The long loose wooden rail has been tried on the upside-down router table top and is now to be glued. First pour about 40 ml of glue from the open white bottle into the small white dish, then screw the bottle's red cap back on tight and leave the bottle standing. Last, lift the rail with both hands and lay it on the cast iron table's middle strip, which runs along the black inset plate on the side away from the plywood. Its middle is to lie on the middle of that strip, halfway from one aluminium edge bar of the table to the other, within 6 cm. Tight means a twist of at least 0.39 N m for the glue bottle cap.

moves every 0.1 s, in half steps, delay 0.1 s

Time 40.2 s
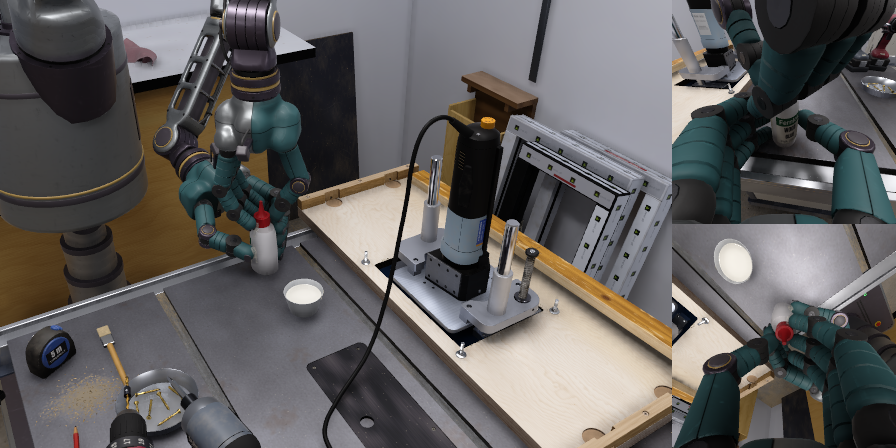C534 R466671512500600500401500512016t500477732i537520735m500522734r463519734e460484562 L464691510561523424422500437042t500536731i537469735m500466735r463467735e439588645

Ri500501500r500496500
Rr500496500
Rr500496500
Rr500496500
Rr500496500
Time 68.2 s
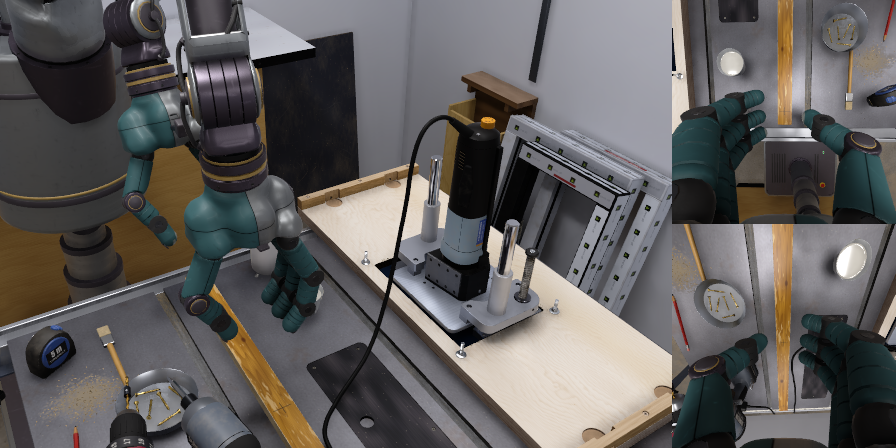C534 R471664433504600501586497551056t500456732i537541734m500541735r463540734e440486494 L437665489521593469415502448063t500547732i537455735m500455735r463455734e416504595

hold
hold
hold
hold
hold
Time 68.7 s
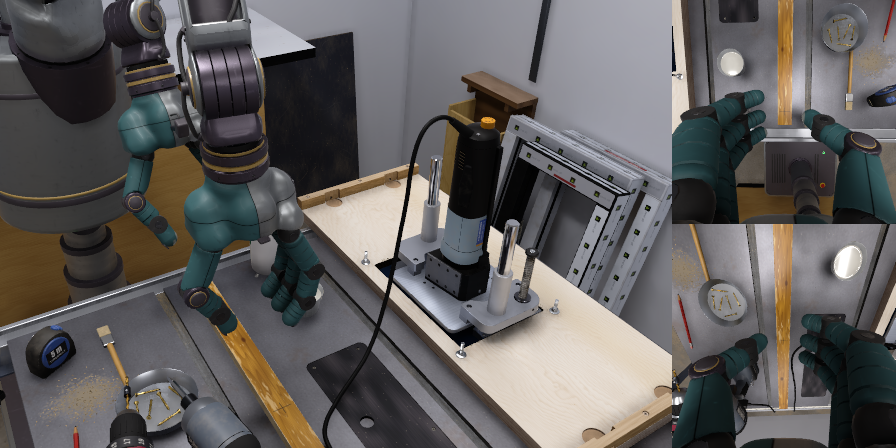C534 R471662432503600501586497551056t500456732i537541734m500541735r463540734e440486494 L437665489522593469415502448063t500547732i537455735m500455735r463455734e416504595

hold
R496496502
hold
hold
hold
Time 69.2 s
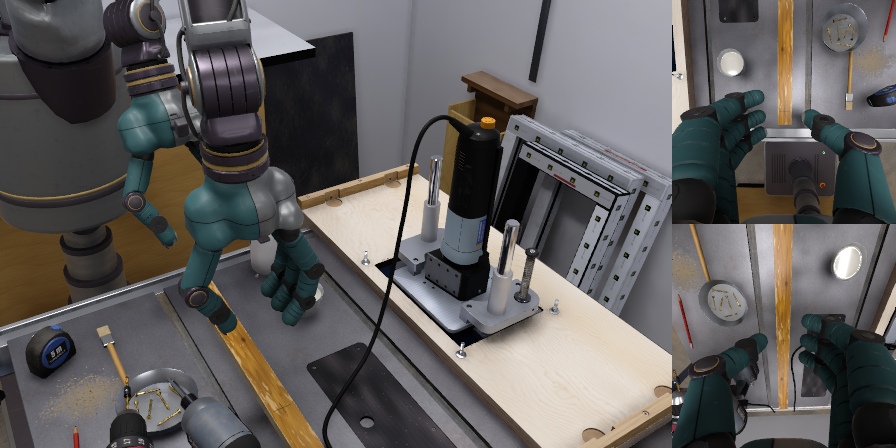C534 R471662433503600501586497551056t500456732i537541734m500541735r463540734e440486494 L437665489522593469415502448063t500547732i537455735m500455735r463455734e416504595

hold
hold
R498496501
hold
hold
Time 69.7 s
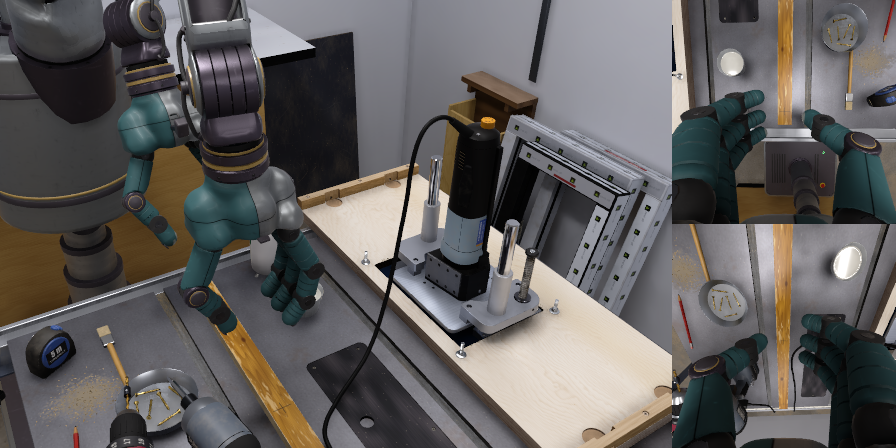C534 R471662433503600501586497551056t500456732i537541734m500541735r463540734e440486494 L437665489522593469415502448063t500547732i537455735m500455735r463455734e416504595

hold
hold
hold
hold
hold
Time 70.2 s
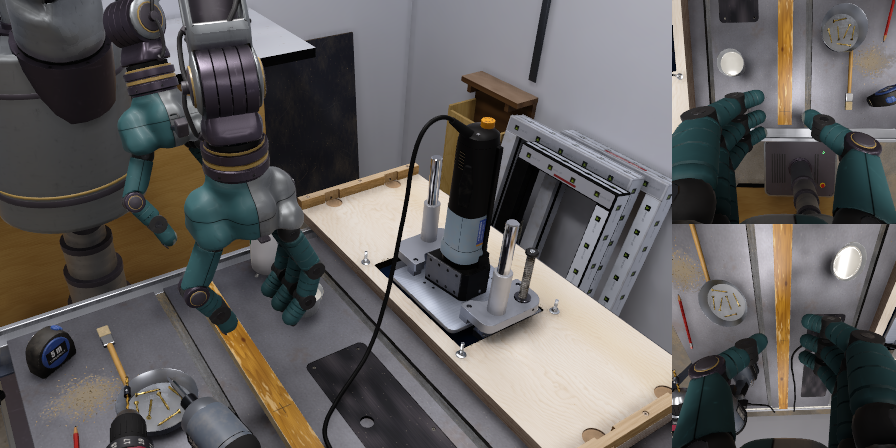C534 R471662433503600501586497551056t500456732i537541734m500541735r463540734e440486494 L437665489522593469415502448063t500547732i537455735m500455735r463455734e416504595

hold
hold
hold
hold
hold
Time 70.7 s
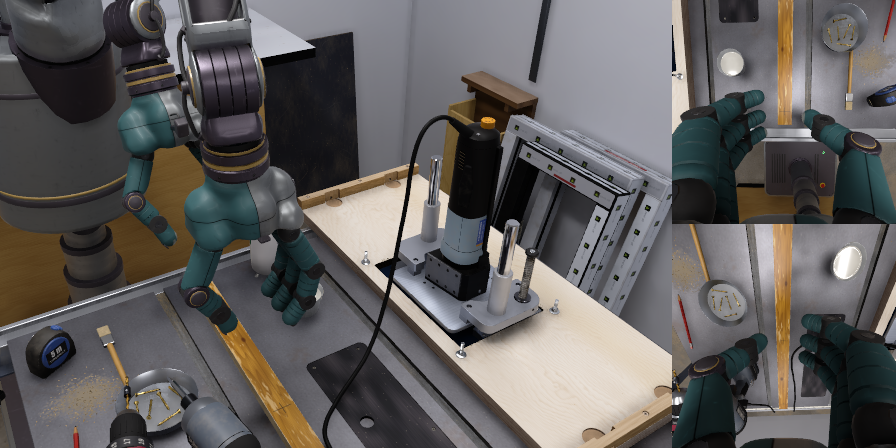C534 R471662433503600501586497551056t500456732i537541734m500541735r463540734e440486494 L437665489522593469415502448063t500547732i537455735m500455735r463455734e416504595

done
